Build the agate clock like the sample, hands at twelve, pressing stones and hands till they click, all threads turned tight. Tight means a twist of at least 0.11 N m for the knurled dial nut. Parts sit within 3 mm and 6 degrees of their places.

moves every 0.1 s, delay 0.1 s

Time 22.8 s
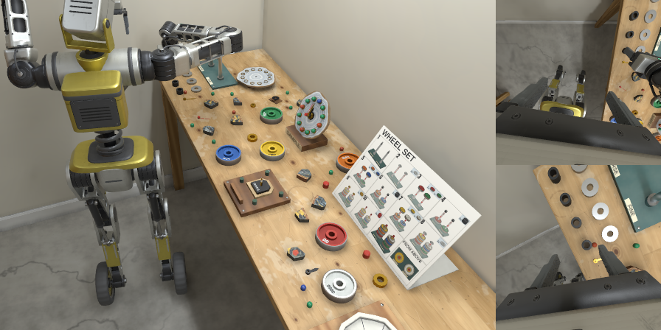C541 R423736682495596529599500517074e489677634 L374680648501600500598499517110e318613604

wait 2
B500500499
B501500496
B503500489
B506500480
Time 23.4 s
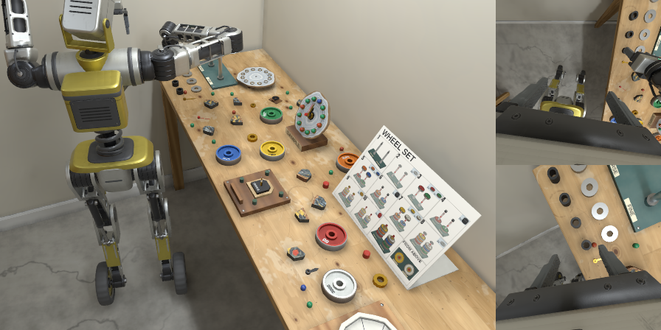C541 R423736682496596529599500517074e490677633 L374680648501600500599499517110e318613604

B508500472
R501500500 B510500465
L501500500 B512499458
B514499451
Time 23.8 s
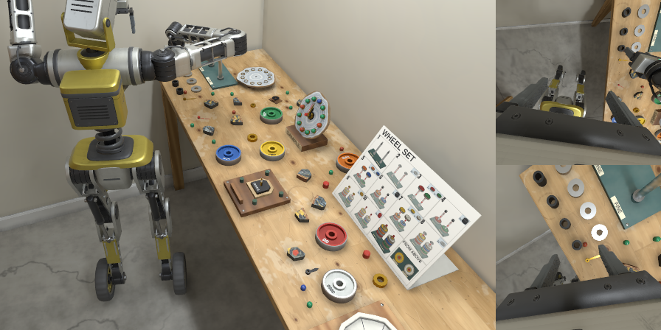C541 R432736682498596529600500509074e494677628 L380680652501600500600499509110e321613612

B516499445
B517499439
B519499434
R501500500 B520499429
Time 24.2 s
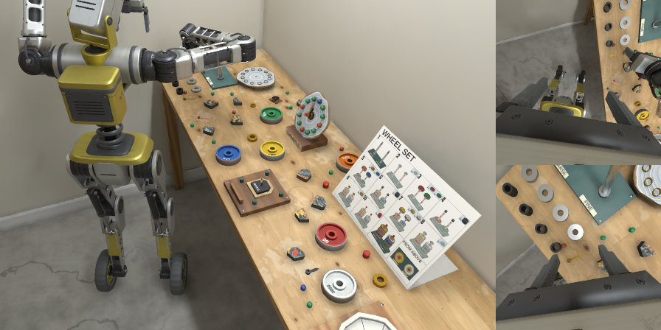C541 R450736678502596529600500493074e503677615 L394680657501600500600499493110e329613627

B521499425
B522498421
R500500499 B523498418
L501500500 B524498416
